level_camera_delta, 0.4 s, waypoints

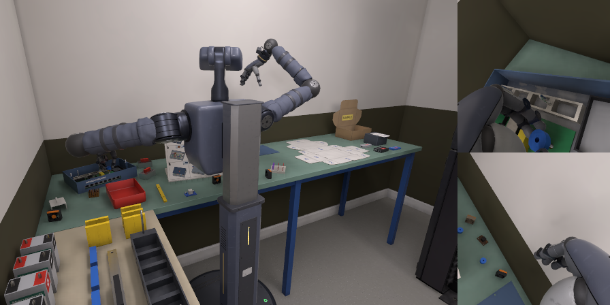R 125 85 1531, 0 100 0, -84 0 55, 96, tips 15 -12 123, 21 106 124, 4 106 125, -13 107 122, -28 104 102. L -616 490 1266, 0 100 1, 99 0 12, 18, tips 14 -28 124, 24 -61 126, 6 -61 125, -10 -43 56, -22 -42 51. Base. Camera 547, 0 31 95, 100 -1 0

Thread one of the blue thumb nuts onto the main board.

R500500500t500500500 L500514500501500499485t502486496i498510496m500505498r500500500l501501501 B500500500
